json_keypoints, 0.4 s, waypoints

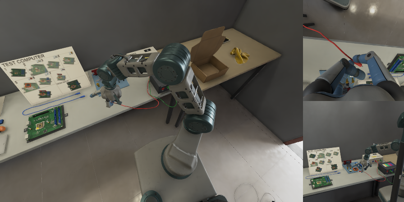R 464 260 130, 9 19 -98, 42 88 21, 74, tips 0 28 121, 10 0 154, 0 121 140, -10 0 154. Base. Camera 9 143 732, 54 -16 -82, -28 -96 0
{"arm": {"points": [452.4, 237.0, 247.0, 443.7, 218.2, 119.7, 483.8, 301.3, 139.7], "thumb": [0.0, 28.0, 121.0], "index": [10.0, 0.0, 154.1], "middle": [0.0, 121.4, 140.1], "ring": [-10.1, 0.0, 154.3]}, "base": [0.0, 0.0, 0.000]}

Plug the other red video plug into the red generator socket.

{"arm": {"points": [444.3, 139.7, 247.4, 434.7, 128.7, 119.3, 494.0, 197.7, 143.6], "index": [-5.8, 0.0, 144.2], "middle": [0.0, 120.5, 140.6], "ring": [5.2, 0.0, 145.3]}}
